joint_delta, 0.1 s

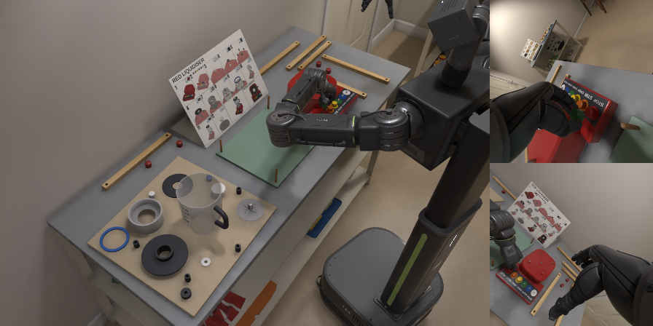R joints 145 52 -109 114 106 -72 42, 449 -154 1286, 0 0 -100, 94 35 0, 81, tips 13 -10 103, 18 89 104, 3 90 105, -11 90 102, -24 88 86. L joints 72 37 -85 106 82 -51 -32, 476 17 953, 21 -1 -98, 5 100 0, 16, tips 13 -25 104, 20 -54 105, 6 -53 105, -8 -34 48, -18 -34 44. Torso joints 764. Base. Camera -378 1042 2051, 54 -40 -74, -61 -79 -1

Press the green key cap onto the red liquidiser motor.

R500500500500501500499500t500500500i500500500r500500500 L509373497377590469343485t500490497i499504499m500505498r500500500l500499499 B500500500
